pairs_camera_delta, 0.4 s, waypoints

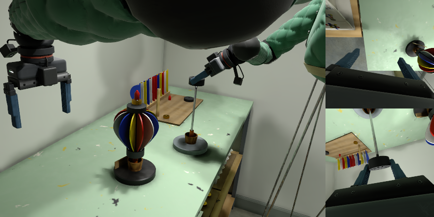R 128 -108 1054, -70 44 57, -49 28 -82, 56. L -269 13 645, -5 93 36, 61 -25 75, 110. Base. Camera 547, 6 -93 -35

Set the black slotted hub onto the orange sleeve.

R: position x=-9 y=+129 z=+49 grip=-10 | L: position x=+0 y=+0 z=+0 rotation rx=-0.1 ry=+0.0 rz=+0.0 | base forward=+0 left=+0 turn_left=+0.0
